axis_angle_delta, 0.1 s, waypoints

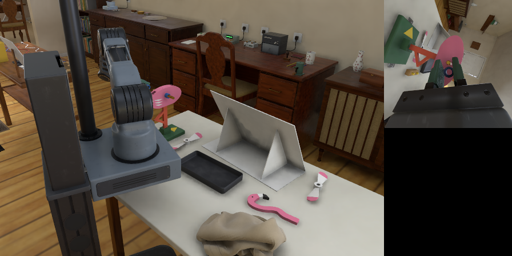R 255 477 1011, 82 -46 -35, 47 17 87, 21. Base. Camera -163 -895 1556, 38 79 -47, 90 -43 1

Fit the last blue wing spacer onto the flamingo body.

position: 0.7 0.1 -0.4; gripper: 0.0
base: 0.0 0.0 0.0
